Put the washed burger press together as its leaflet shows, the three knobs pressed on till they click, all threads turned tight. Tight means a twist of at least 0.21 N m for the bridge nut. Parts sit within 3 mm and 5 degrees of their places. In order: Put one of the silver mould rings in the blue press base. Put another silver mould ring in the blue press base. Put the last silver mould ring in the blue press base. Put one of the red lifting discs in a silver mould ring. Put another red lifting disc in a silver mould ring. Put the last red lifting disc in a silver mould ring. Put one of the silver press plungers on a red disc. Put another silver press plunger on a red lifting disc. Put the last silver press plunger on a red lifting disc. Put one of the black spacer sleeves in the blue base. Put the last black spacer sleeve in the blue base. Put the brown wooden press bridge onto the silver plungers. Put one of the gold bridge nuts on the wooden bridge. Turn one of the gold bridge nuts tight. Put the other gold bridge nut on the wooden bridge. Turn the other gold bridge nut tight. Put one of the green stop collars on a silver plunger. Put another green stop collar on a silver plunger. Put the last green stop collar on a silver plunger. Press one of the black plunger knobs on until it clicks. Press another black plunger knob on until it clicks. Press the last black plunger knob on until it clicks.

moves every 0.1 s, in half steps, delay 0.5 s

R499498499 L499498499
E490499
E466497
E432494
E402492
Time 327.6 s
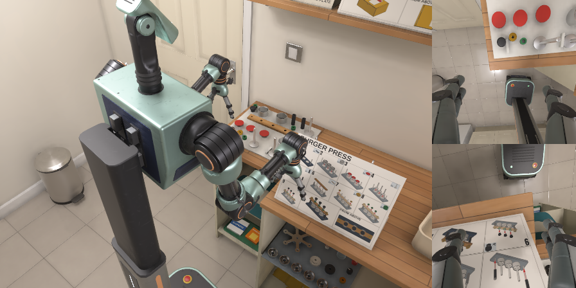C541 R567772495500600500430500571126t500425646i512574647m488574647e511726439 L500747595500600500570500429126t500575645i512426647m488426647e447714541

E383490
E382490
E398491
E430494
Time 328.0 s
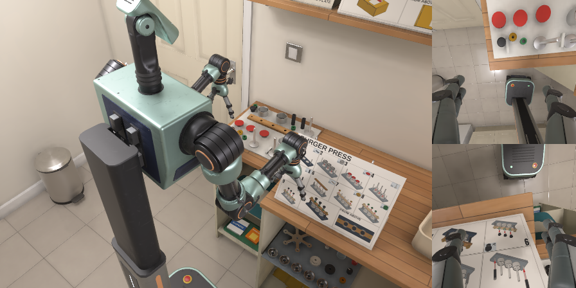C541 R567772495500600500430500571126t500425646i512574647m488574647e511726439 L500747595500600500570500429126t500575645i512426647m488426647e447714541

hold
hold
hold
hold
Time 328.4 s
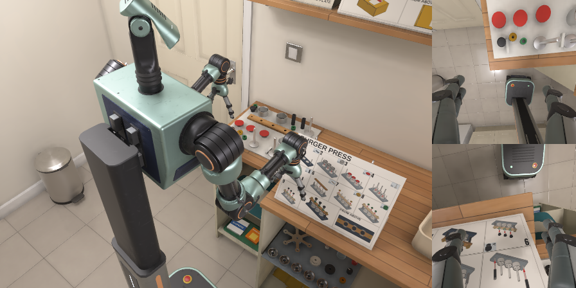C541 R567772495500600500430500571126t500425646i512574647m488574647e511726439 L500747595500600500570500429126t500575645i512426647m488426647e447714541

hold
hold
R496498494t500501500i500499500m500499500 L494498494502500498500
R484494476t500509500i500491500m500491500 L476506476508500492500
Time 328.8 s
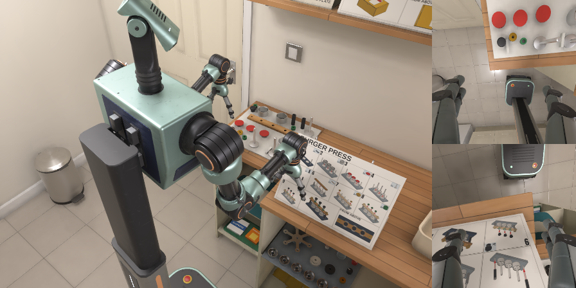C541 R567772495500600500430500571126t500425646i512574647m488574647e511726439 L500747595500600500570500429126t500575645i512426647m488426647e447714541

R468490454t500512500i500488500m500488500 L452514454514500488500
R449486432t500511500i500489500m500489500 L429518437514500490500
R441484420t500508499i500490499m500490499 L417520429508500494500
R441484418t500507500i500489500m500489500 L417524427
R443486418t500506500i500489500m500489500 L421526429
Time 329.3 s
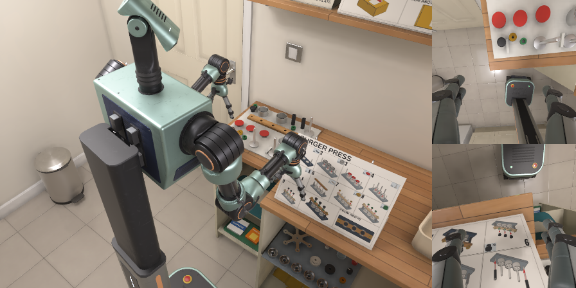C541 R566772494500600500430500571126t500426646i512573647m488573647e510726439 L499747594501600501570500429126t500575645i512426647m488426647e446714541

R443488420t500506500i500488500m500488500 L423526431496500504500
R445486422t500507500i500490500m500490500 L423526431492500506500
R449486428t500508500i500496500m500496500 L419526429490500508500
R456488440t500508500i500497500m500497500 L417526427490500510500
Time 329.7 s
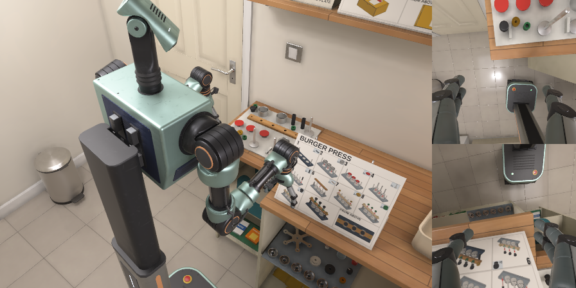C541 R555769479500600501430500571101t500439646i512558647m488558647e500729428 L484751580508599509570501429126t500575645i512426647m488426647e429725527

R474494466t500499500i500499500m500499500 L419524429490500508500
Rt500505500i500491499m500491499 L419524429492500504500
Rt500501500i500499500m500499500 L419526429496500502500
Rt500505500 L423526433
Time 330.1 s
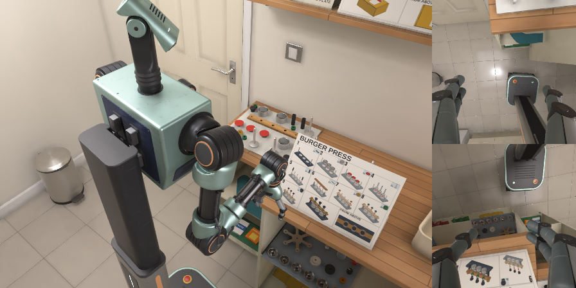C541 R543766462500600500430500571081t500447646i512545647m488545647e489728410 L466757565505600506570501429126t500575645i512426647m488426647e408728516

L434522439
L450514452
L472508472
hold
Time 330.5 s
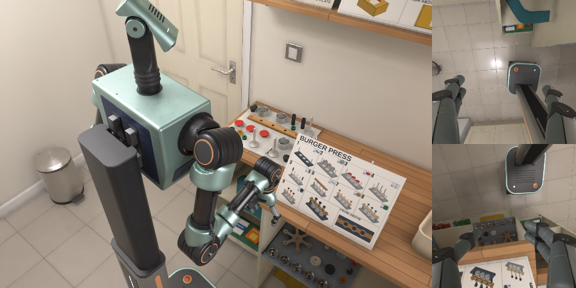C541 R538765456500600500430500571072t500452646i512541646m488541646e484726401 L447763549500600501570500429126t500575645i512426647m488426647e386724507

hold
hold
B501500501
B507503507
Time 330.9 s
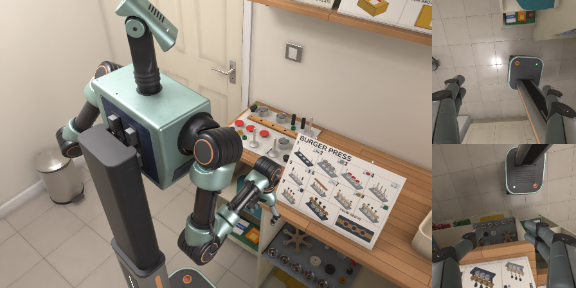C541 R538765456500600500430500571071t500455646i512543647m488543647e484726401 L434767537500600500570500429126t500575645i512426647m488426647e365711500

B518509517
L500500504 B531516529
B541522540
B548526547
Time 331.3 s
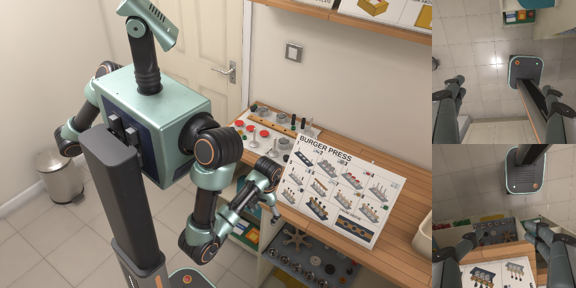C541 R538765456500600500430500571071t500455646i512543647m488543647e484726401 L434768537500600500570500429126t500575645i512426647m488426647e364710500

B552528550
B552528550
B548526547
B541523542
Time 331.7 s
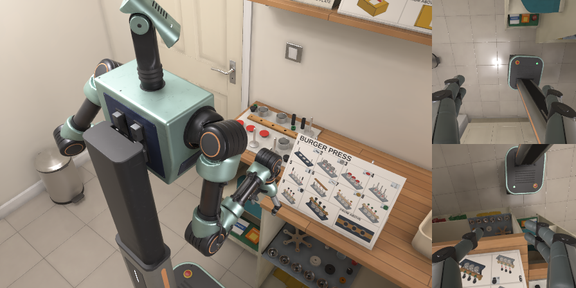C541 R540765471500600501425499566071t500455646i512543647m488543647e489726411 L431767544500600501575500433126t500575645i512426647m488426647e364710504

B533518534
B521511521
B510505510
hold
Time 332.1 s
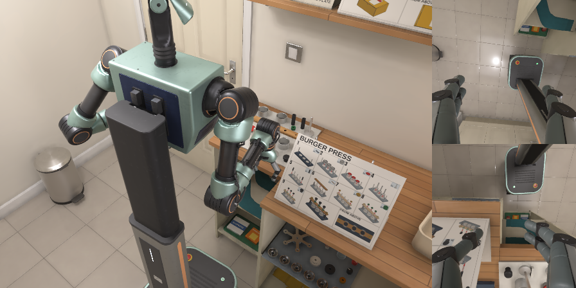C541 R543765513500600500416500554071t500455646i512543647m488543647e501726443 L424768569500600500584500445126t500575645i512426647m488426647e363710515

hold
hold
hold
hold
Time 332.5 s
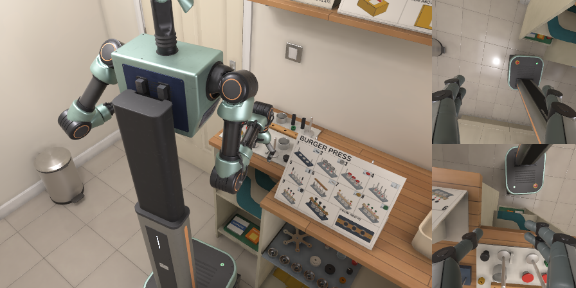C541 R541765535500600499412500547071t500455646i512543647m488543647e506726464 L417768580500600500588500453126t500575645i512426647m488426647e361709523

hold
hold
hold
hold
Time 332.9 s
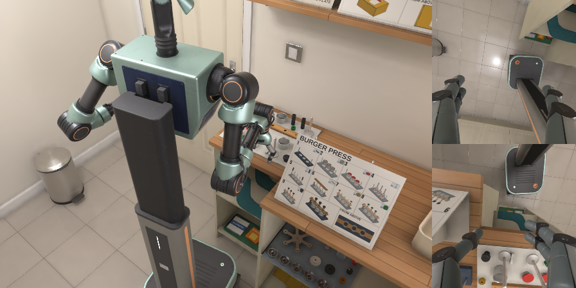C541 R541765532500600500412500547071t500455646i512543647m488543647e506726465 L417767578500600501588500453126t500575645i512426647m488426647e361709523

R513508519
R528520546
R538528566
R545532579
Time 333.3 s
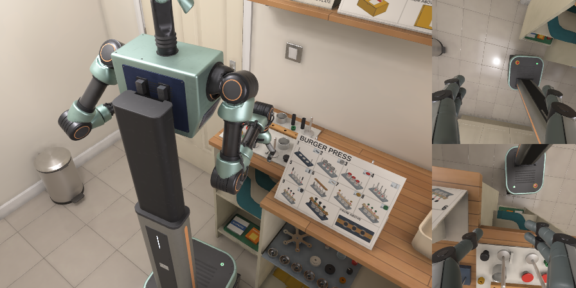C541 R541765534500600500412500547071t500455646i512543647m488543647e506726465 L417768580500600500588500453126t500575645i512426647m488426647e361710523

R548532582
R547532579
R545532579
R545532579
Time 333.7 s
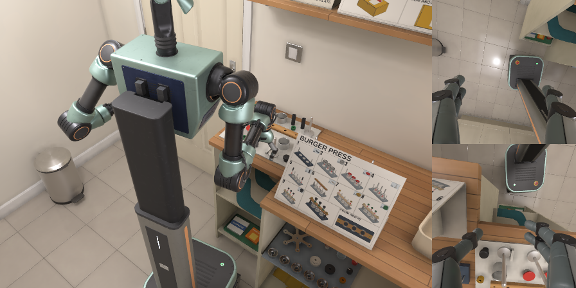C541 R545768540500600500412500547071t500455646i512543647m488543647e509728470 L417768579500600500588500453126t500575645i512426647m488426647e361710523

R541528569
R533522556
R520512531
hold
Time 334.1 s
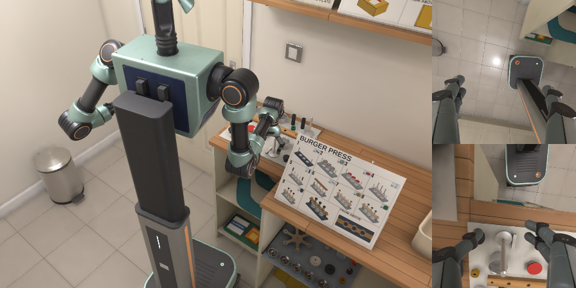C541 R556776558499600499412500547071t500455646i512543647m488543647e519730487 L417768579500600500588500453126t500575645i512426647m488426647e361710523

hold
hold
hold
hold
